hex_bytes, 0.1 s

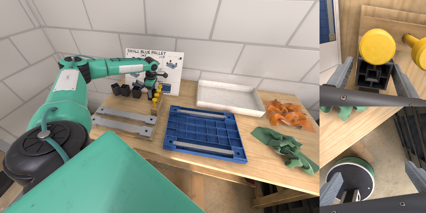R 604 379 75, 0 100 0, 78 0 -63, 110. L -53 559 679, 0 100 0, -28 0 -96, 68. Base. Head 39 46. Camera 1424, 0 72 70, 100 0 0

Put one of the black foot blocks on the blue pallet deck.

8008008008008008000008017FD800807804800BB6800800800800800
